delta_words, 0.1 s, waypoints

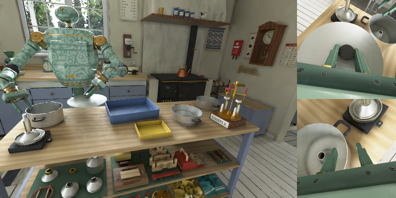R -725 404 806, 63 73 -26, -39 0 -92, 46. L -364 312 860, -60 66 -46, -60 1 80, 35. Base. Camera 529, 2 35 94, 100 -5 0

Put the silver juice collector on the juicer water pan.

R right 25 down 43 near 7 tipaway 0 L right 0 tipaway 0 close 10 B500499500
